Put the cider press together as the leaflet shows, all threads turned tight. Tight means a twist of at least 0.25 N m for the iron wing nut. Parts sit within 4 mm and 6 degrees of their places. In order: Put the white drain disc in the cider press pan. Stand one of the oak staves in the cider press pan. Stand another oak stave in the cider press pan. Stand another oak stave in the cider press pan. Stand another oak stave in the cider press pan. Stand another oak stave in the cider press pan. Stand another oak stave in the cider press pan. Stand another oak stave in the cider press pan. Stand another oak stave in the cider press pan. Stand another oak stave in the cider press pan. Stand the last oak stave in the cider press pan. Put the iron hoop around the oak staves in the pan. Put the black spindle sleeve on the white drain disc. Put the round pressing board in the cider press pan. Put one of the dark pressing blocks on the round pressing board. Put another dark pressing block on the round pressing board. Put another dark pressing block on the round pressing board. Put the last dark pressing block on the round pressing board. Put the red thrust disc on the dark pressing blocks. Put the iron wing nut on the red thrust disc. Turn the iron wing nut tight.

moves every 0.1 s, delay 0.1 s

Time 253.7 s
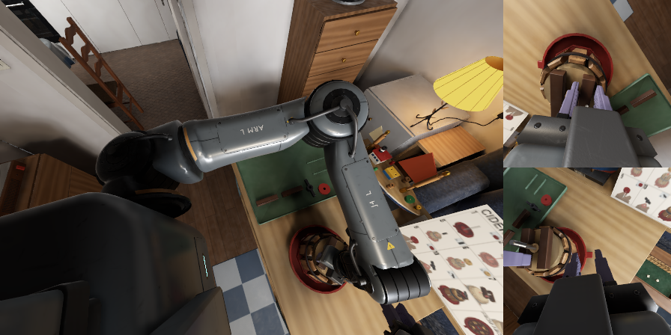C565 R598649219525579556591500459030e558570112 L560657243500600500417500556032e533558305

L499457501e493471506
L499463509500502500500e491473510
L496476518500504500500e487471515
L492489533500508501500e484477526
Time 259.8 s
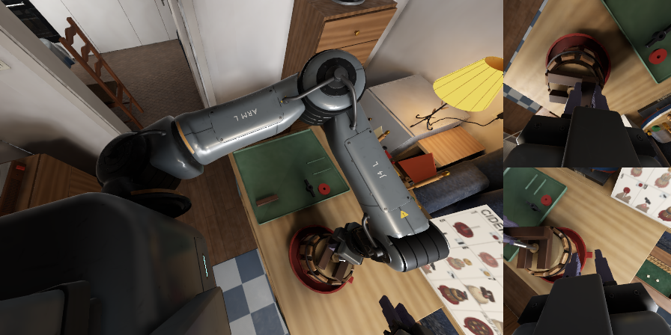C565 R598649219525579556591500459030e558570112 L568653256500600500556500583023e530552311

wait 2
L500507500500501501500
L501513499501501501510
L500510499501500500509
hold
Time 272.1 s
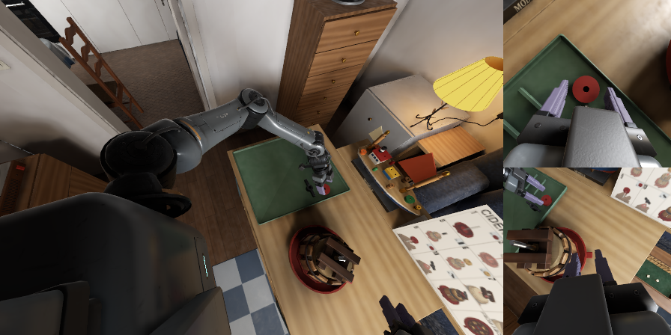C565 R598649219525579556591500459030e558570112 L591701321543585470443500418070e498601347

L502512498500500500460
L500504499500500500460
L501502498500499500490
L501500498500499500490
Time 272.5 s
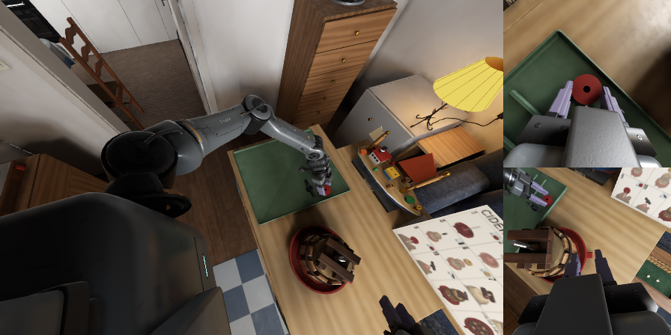C565 R598649219525579556591500459030e558570112 L592704321543585470443500418053e499603346

L501489497500500500490
L501474496e497483510
L500456493500499500500
L496447488500497500500
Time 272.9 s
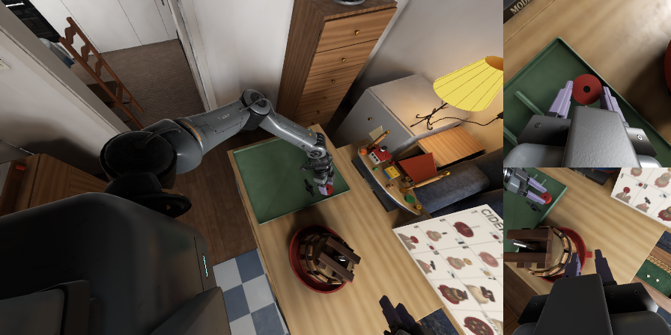C565 R598649219525579556591500459030e558570112 L592694319543585470444500417053e497597350

L493448476500495500500
L491451467500493500500
L490454461499492500500e496485507
L489455461499491499500e501483504
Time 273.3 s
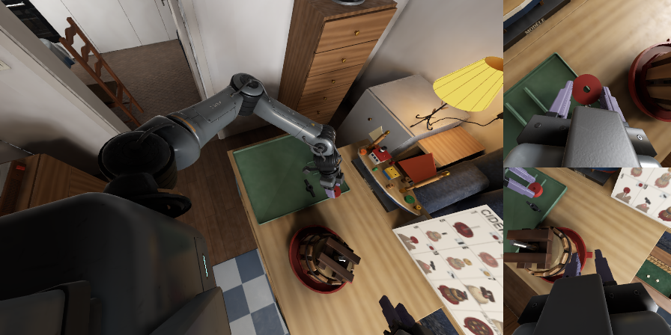C565 R598649219525579556591500459030e558570112 L588675308546585475451500413053e493591354

L489456460500491500500
L489456459500492500500
L489457459499492500500
L488458460499491500500
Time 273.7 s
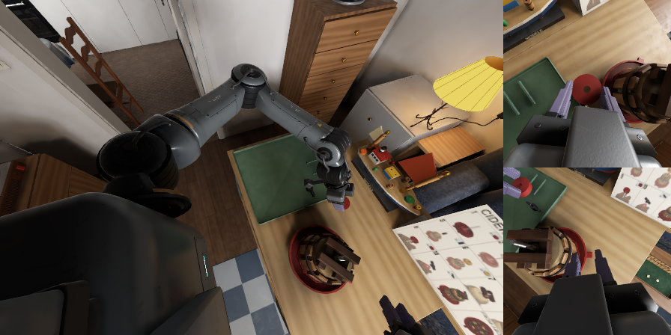C565 R598649219525579556591500459030e558570112 L583654288549585481464500407053e497583354

L488461456500491500500e530482480
L487465452500492500500e535480475
L486474448500493500500e539482466
L485484446500494500500e541476460
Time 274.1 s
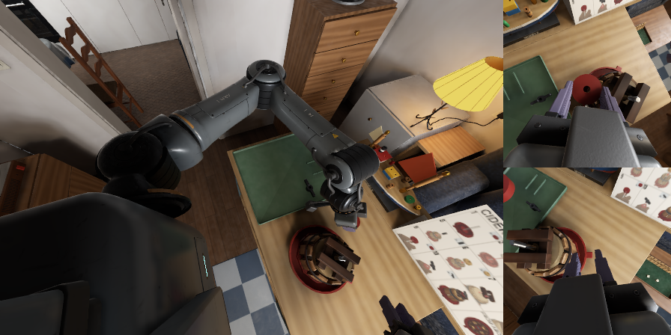C565 R598649219525579556591500459030e558570112 L577639268551585488476500403053e512575343

L485493446500496500500e539468454
L486499451500497500500e532474454
L489505464500497500500e522486463
L493508478e513494476
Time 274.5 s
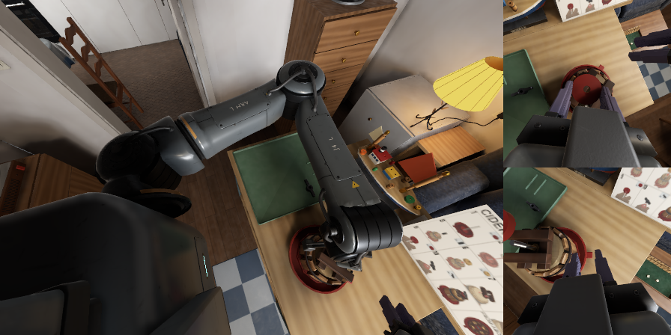C565 R598649219525579556591500459030e558570112 L572638247552585491482501402053e526565324

L497507490e505493489
L500504497e502492495
Le500495499
hold
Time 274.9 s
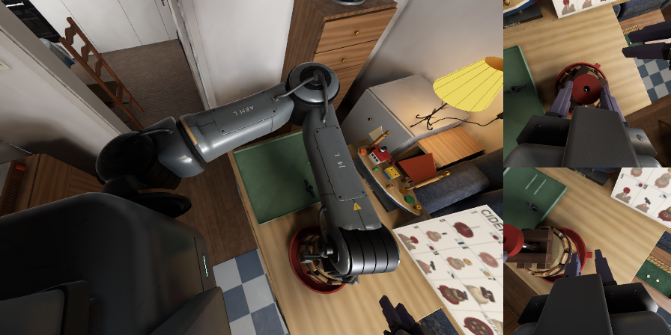C565 R598649219525579556591500459030e558570112 L571641245552585491482501402053e527562321

hold
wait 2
L498503502
L496506503
L496507502
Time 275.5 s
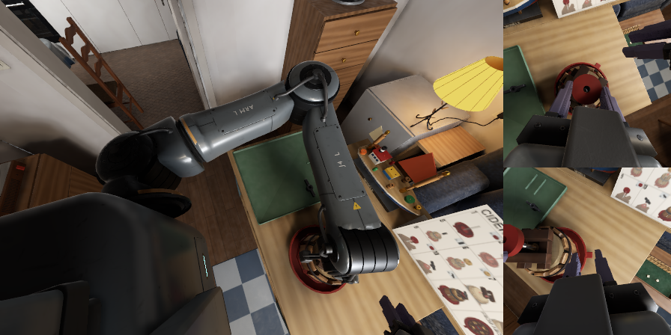C565 R598649219525579556591500459030e558570112 L571642245552585491482501402053e527563322

L499506501
L500504500
hold
hold
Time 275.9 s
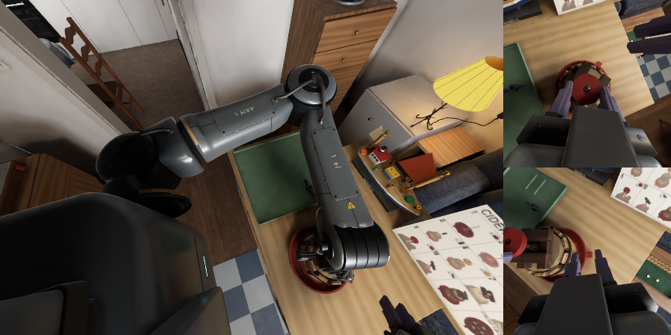C565 R598649219525579556591500459030e558570112 L570644246552585491482501402053e527565322

hold
L500507500
L500515500
L500516500
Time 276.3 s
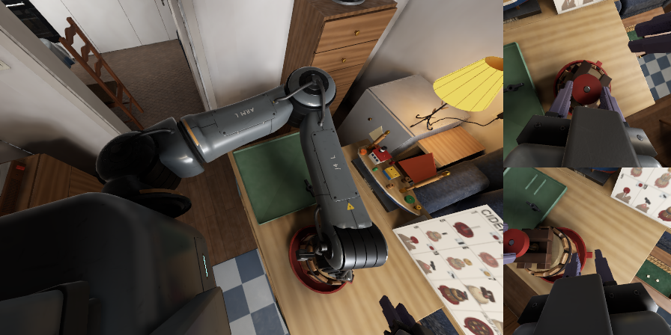C565 R598649219525579556591500459030e558570112 L570648246552585491482501402053e527567322

L501512500500500500520
L500507500
hold
hold
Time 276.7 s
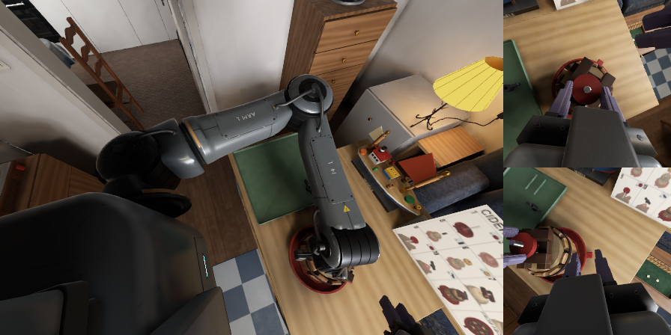C565 R598649219525579556591500459030e558570112 L570651245552585491482501402053e527570322

hold
L500501501
hold
L500500500
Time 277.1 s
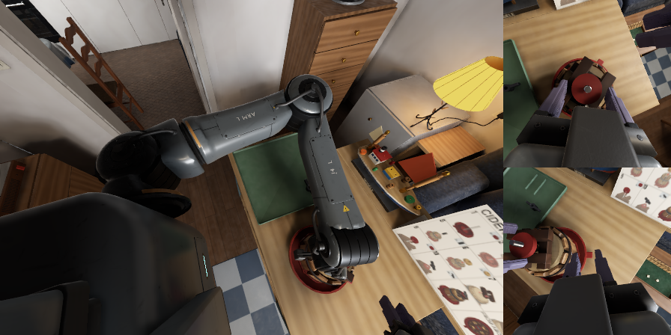C565 R598649219525579556591500459030e558570112 L570651246552585491482501402073e527570322

L499498500
L495488501e499490501
L490477503e499482502
L487470507500501501500e494478509
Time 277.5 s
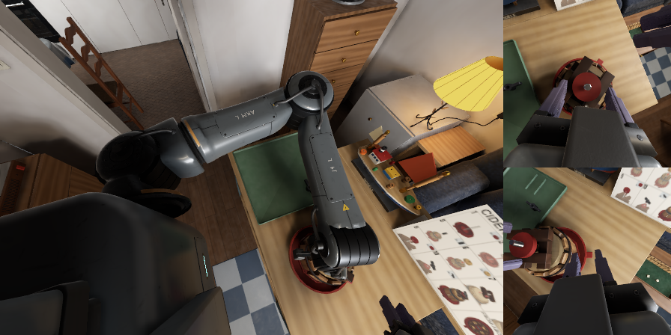C565 R598649219525579556591500459030e558570112 L568646246552585491482501402073e527566323

L487468513500504502500e488478518
L493476526501509505500e477484534
L499487537502514508500
L504496547504519510500
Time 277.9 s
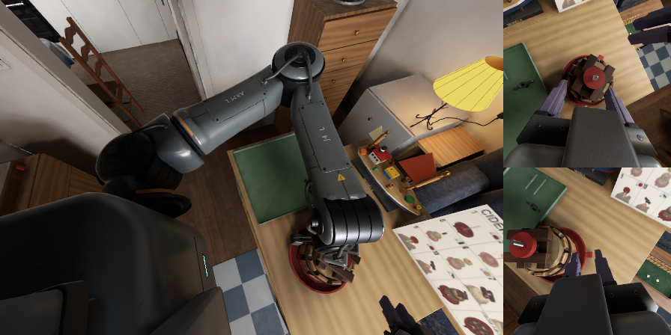C565 R598649219525579556591500459030e558570112 L564636257544588486470500405073e517559336

L507503553505522511500
L508511555506522511500
L507519554506521510477
L507528550506520508500e489504510
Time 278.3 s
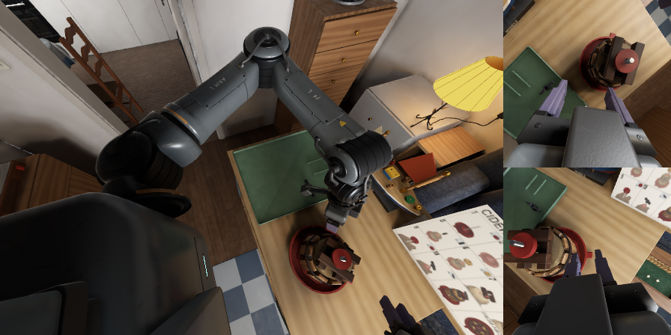C565 R598649219525579556591500459030e558570112 L567640280524595482441500419073e505561349

L506535546507518507500
L506538543507517506500
L505541541507517506500
L505542540508516505500
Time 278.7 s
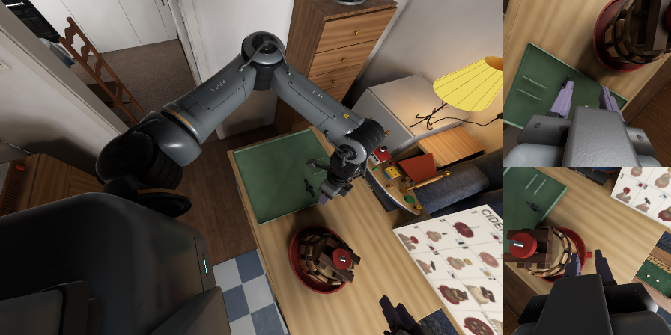C565 R598649219525579556591500459030e558570112 L569657300510599487422499438050e505565349

L505542539508516504500
L505542538508515504500e513512489
L505544536508514503500e515512487
L505547527506511502500
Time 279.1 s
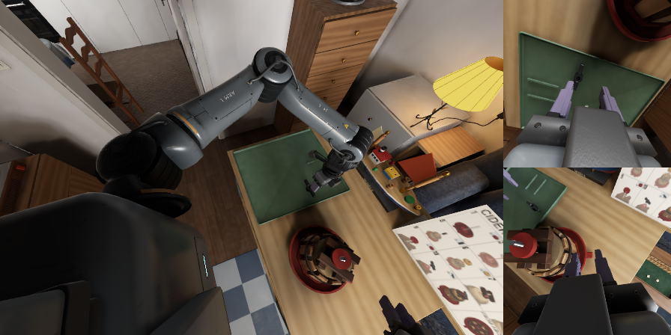C565 R598649219525579556591500459030e558570112 L571676316501600497410500457050e511571344

L502548518504507501500
L501540508502504500500
L500529503
L500515501
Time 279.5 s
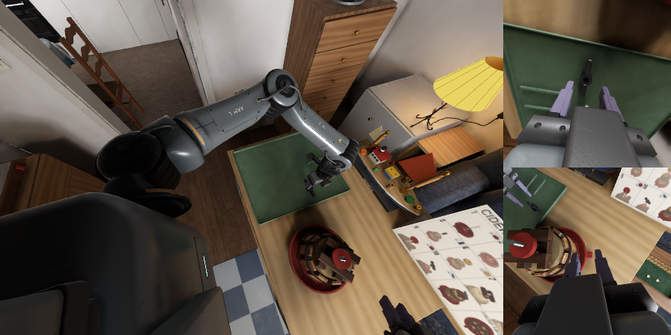C565 R598649219525579556591500459030e558570112 L572693321500600500407500464050e514581340

hold
hold
hold
L501511499500499500500
L502523499
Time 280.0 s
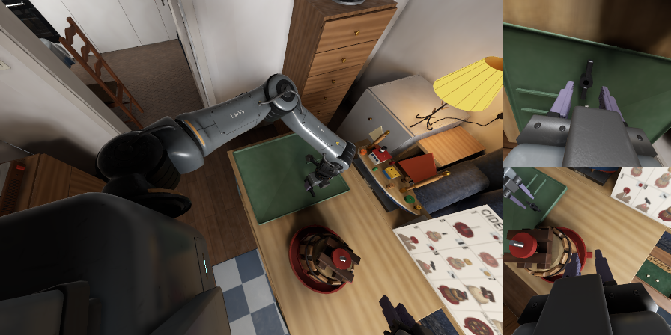C565 R598649219525579556591500459030e558570112 L572695322500600500407500464050e514583339

L501528499500499500500
L501524501500498500460
L500514501500499500460
L500504500500500499460
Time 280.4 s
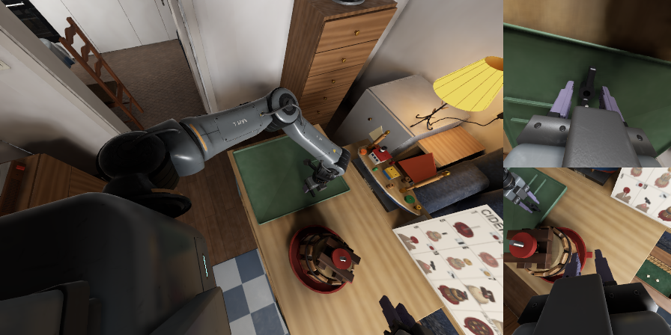C565 R598649219525579556591500459030e558570112 L572705321499600500408500462050e516590335

L501500500500500499460
L500500500500500500470
hold
L500497499
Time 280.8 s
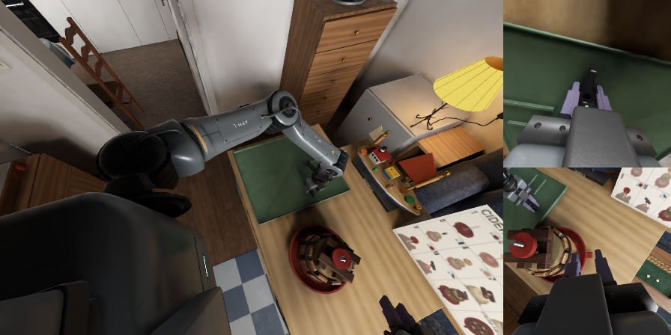C565 R598649219525579556591500459030e558570112 L572706321500600500408500462030e516590335

L500486499
L501472498e500481508
L501458494500498500500e497471511
L500449487500495500500e497470511
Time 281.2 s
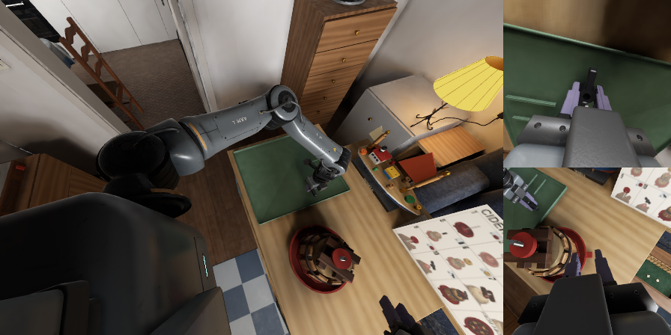C565 R598649219525579556591500459030e558570112 L572697320500600500408500462029e515582339

L499447478500492500500e499470507
L499448470500489501500e501474501
L499451465500487501500e504479497
L499452463500486500500e505479495
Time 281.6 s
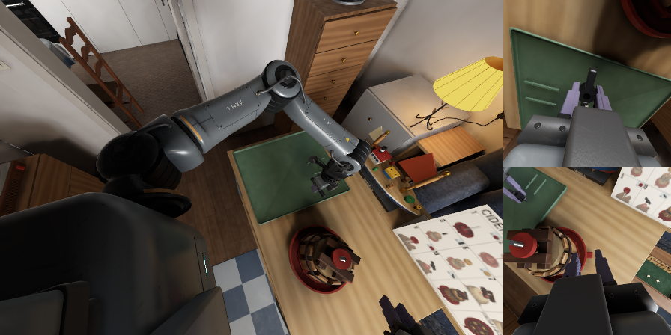C565 R598649219525579556591500459030e558571112 L572675310500600501414501449029e515571340

L499452462499486500500e507472490
L500452461499486500500e511463482
L498454462500486501500e510459479
L498455461500486501500e509460476
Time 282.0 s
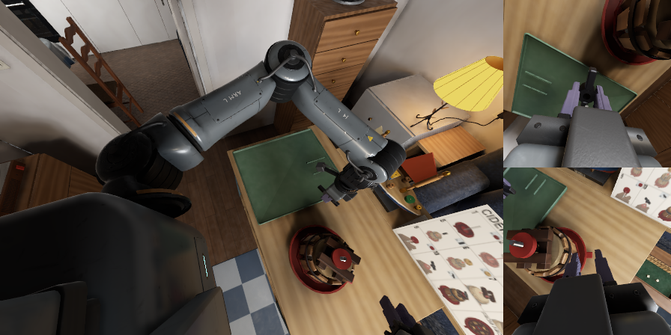C565 R598649219525579556591500459030e558570112 L572654293501600500426501432029e518556334

L498460457500486500500e509467474
L499465452500488500500e510471470
L499476446500490500500e513480465
L498486443499492500500e514483459
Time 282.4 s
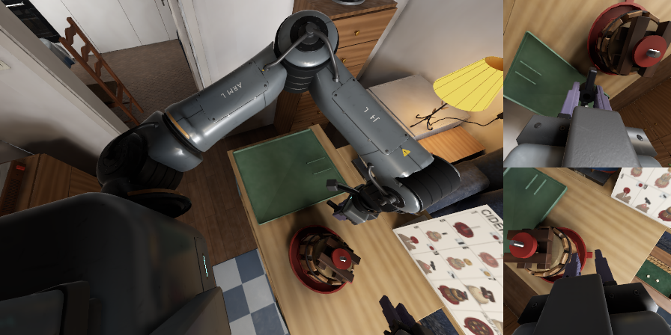C565 R598649219525579556591500459030e558570112 L571638274500600501441501419029e523544321

L497495444499494500500e514490458
L499500449500495500500e513498462
L499505462500496500500
L499508477
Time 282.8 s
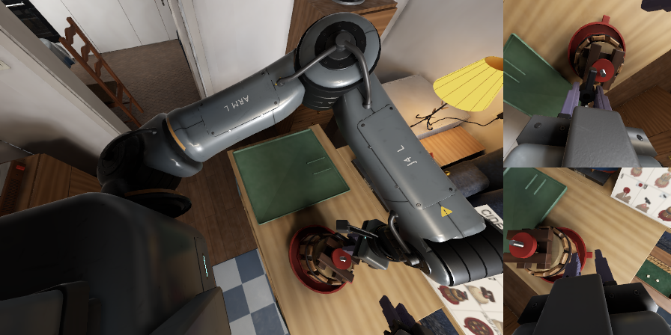C565 R598649219525579556591500459030e558570112 L571636250500600501449501414029e529542304

L500507490
L500504497
hold
L500500501
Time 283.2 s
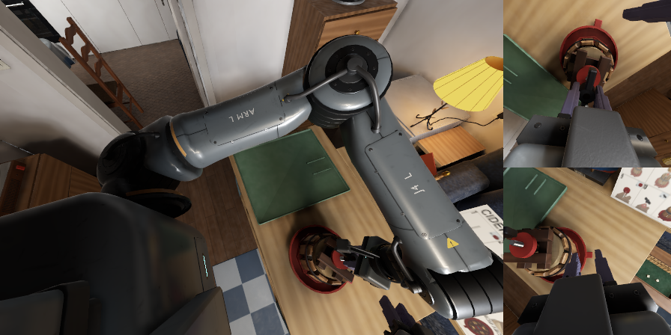C565 R598649219525579556591500459030e558570112 L571639246500600501449501414029e530544303

hold
hold
hold
L500504499
L500509498
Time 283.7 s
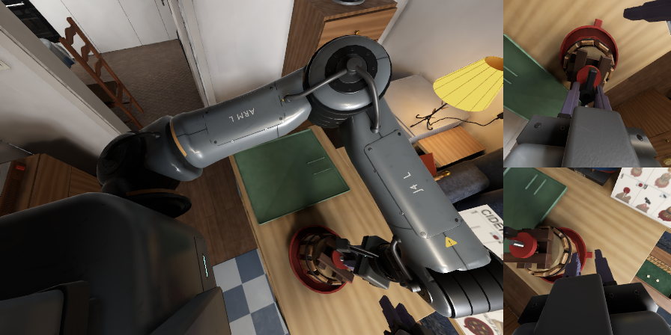C565 R598649219525579556591500459030e558570112 L571640246500600500449501414029e530544303

L500511497
L501510497
L501510498
L500509499
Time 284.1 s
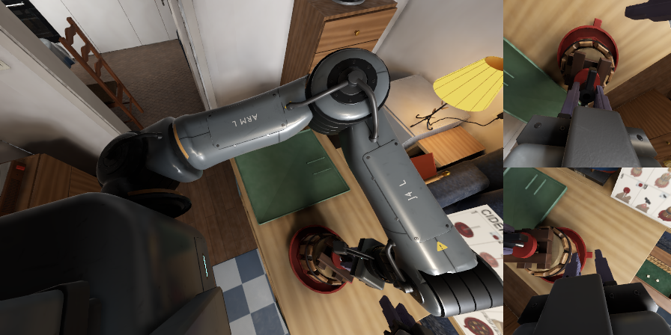C565 R598649219525579556591500459030e558570112 L571645245500600500449500414030e532547301

hold
hold
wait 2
L500502500
L500504500500501500500
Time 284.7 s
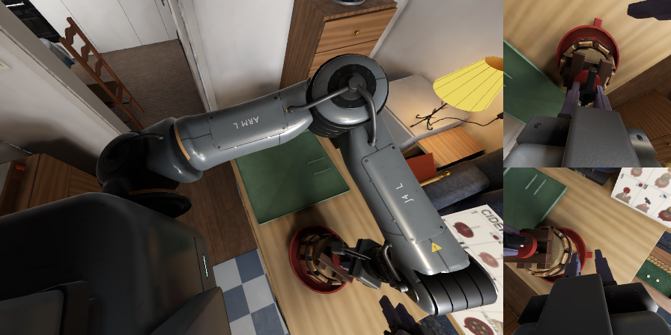C565 R598649219525579556591500459030e558570112 L571646245500600501449501414029e532548301

L500503500500509500500
L500502499500520500500
L500502499500531500500e499492494
L500502499500539500500
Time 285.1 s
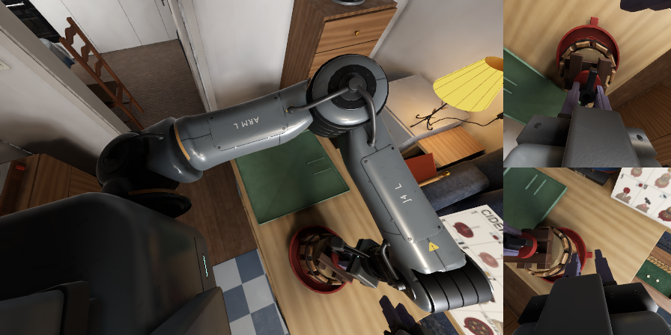C565 R598649219525579556591500459030e558570112 L571647245500600500433500426030e532547300

L500502499500544500500e498488491
L501502499500546500500
L501502499500544500500
L501502500500541500500e497488490
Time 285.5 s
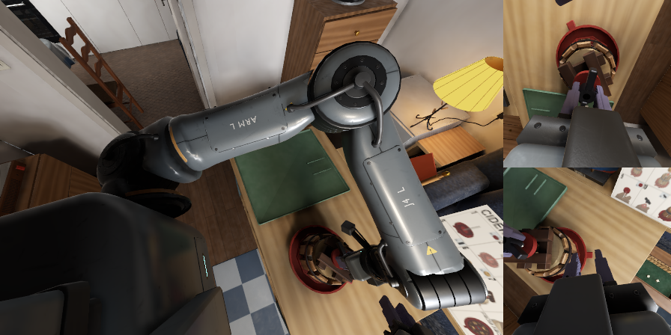C565 R598649219525579556591500459030e558570112 L571647245500600500402500482029e530541298

L501502500500533500500
L501502500500524500540
L502501500500513500540
L502501500500504500540
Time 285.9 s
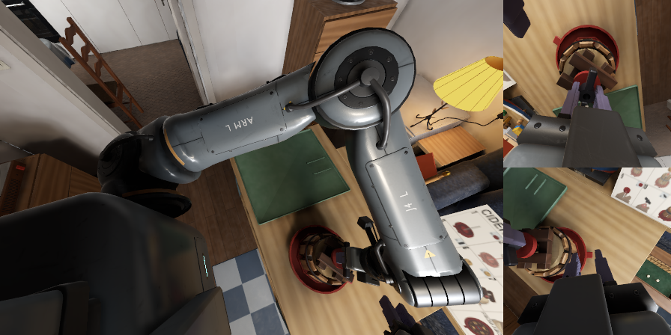C565 R598649219525579556591500459030e558570112 L570647245500600500403500525029e530538295

L502501500500501500540
L500500500501500500540
L499500500501500500538
L500500500500500500500
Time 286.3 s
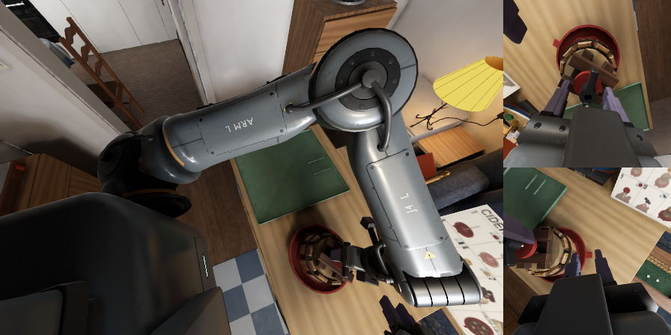C565 R598649219525579556591500459030e558570112 L571647245500600501403500526069e530538295

L500500500
hold
hold
hold
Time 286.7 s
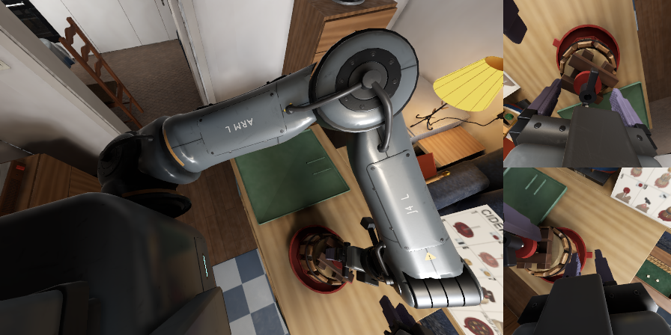C565 R598649219525579556591500459030e558570112 L571647245500600500403500526094e530538295

L485499486500497500500
L470498475500495500500
L462499479500494500500
L462500492500493500500e497494506
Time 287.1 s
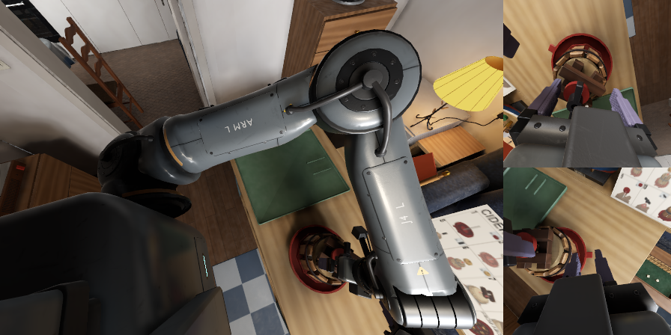C565 R598649219525579556591500459030e558570112 L562647238500600500402500521094e530538294

L464500507500493500500e495494515
L469500520500494501500e494496525
L481501530500494501500e493497530
L496501535500494500500
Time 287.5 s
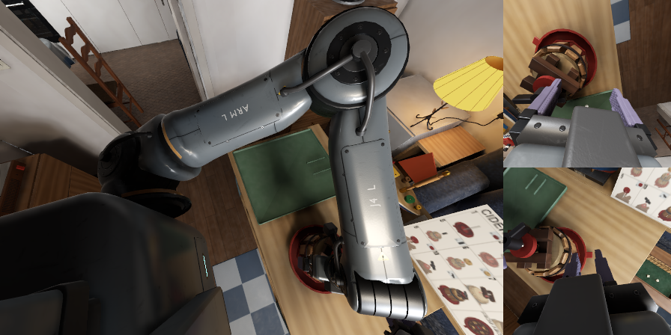C565 R598649219525579556591500459030e558570112 L548647245500600500401500510094e527536303

L512501533500493500500
L524500526500493500500
L534500513500493500500
L538500499500494500500
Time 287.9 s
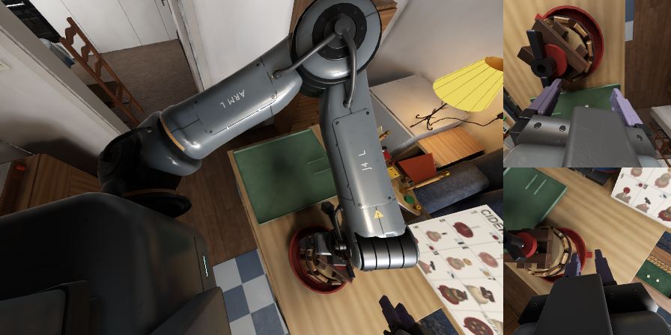C565 R598649219525579556591500459030e558570112 L556647255500600500400500500094e525537310

L536501483501494500500e511506472
L528500471501493500500e512507464
L514500462500493500500e510508466
L500501459500494499500e507506470
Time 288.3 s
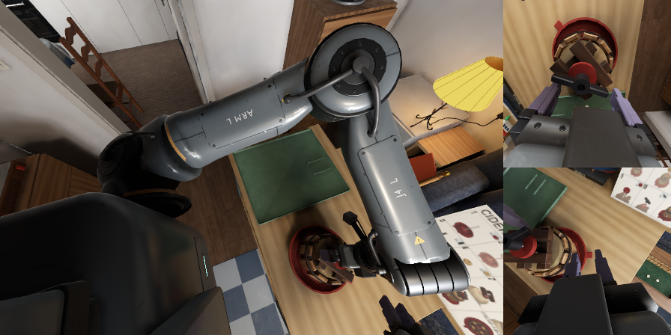C565 R598649219525579556591500459030e558570112 L568647245499600500401499490094e530540297

L484501462500494499500
L472500471500494500500
L465500486500494500500
L463501499499494500500
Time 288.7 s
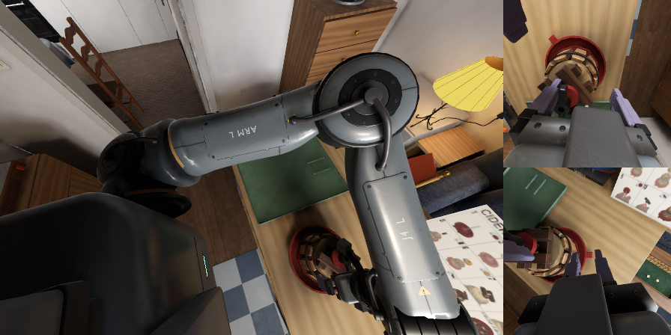C565 R598649219525579556591500459030e558570112 L558647232500600501402500481094e531542292

L467501515499493500500
L476501527500493500500e494496528
L491500534500494501500e492495529
L506500535500494501500e492497528
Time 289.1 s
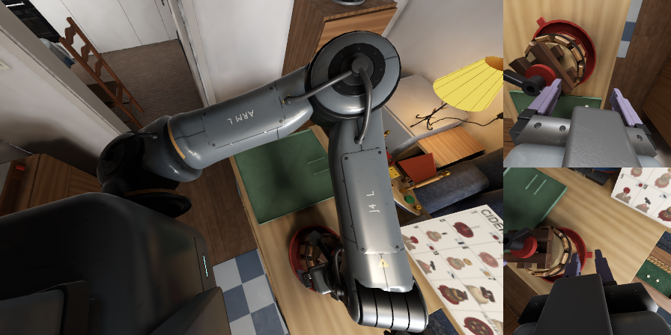C565 R598649219525579556591500459030e558570112 L548648242500600500404500471094e529541303

L521501530500493500500
L531500520500493500500
L537500505501494500500
L539500490501494500500
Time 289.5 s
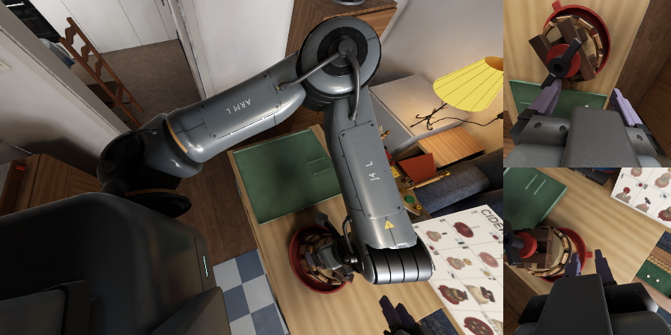C565 R598649219525579556591500459030e558570112 L560648251500600500408500462094e528542307

L533501475500493500500
L522501465500493500500e509506463
L506501460500494499500
L492500460500494499500
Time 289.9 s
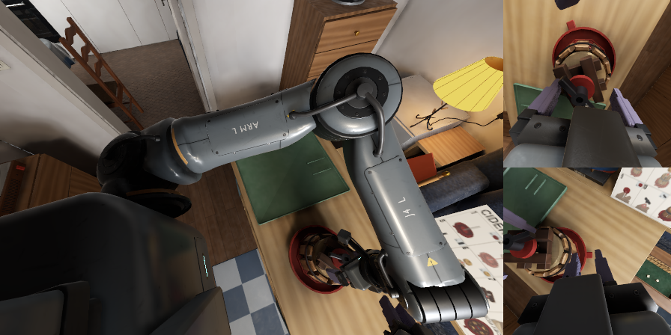C565 R598649219525579556591500459030e558570112 L570648237500600500412500453094e533545293

L478500468500494500500
L469500479500494500500
L464501495500494500500
L465501509500494500500e498498520
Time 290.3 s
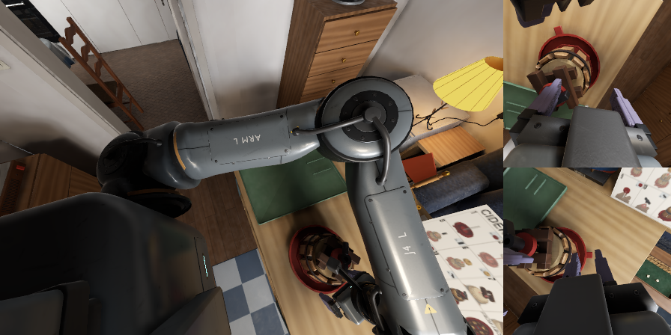C565 R598649219525579556591500459030e558570112 L558648228500600501417500444094e533547290

L473501523499493500500e496497528
L485500532500493500500
L501500536500493501500
L516501533500494501500
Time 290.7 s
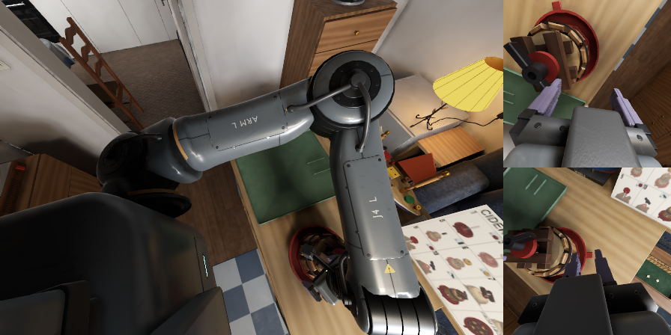C565 R598649219525579556591500459030e558570112 L551648240500600500423500436094e531546303

L529501524500494500500
L537501513500493500500
L540500497500493500500e505503482
L537500482501494500500e508503468
